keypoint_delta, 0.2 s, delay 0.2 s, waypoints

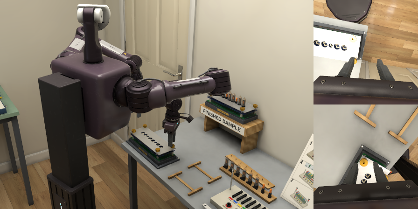R 80 834 1364, 0 100 0, -32 0 -95, 38. L -112 786 1581, -1 100 0, -65 -1 76, 57. Base. Camera 1741, 0 42 91, 100 -1 0

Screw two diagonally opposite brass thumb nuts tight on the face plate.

R490495494452499496545500504 L553536491504499472499499528 B500500500
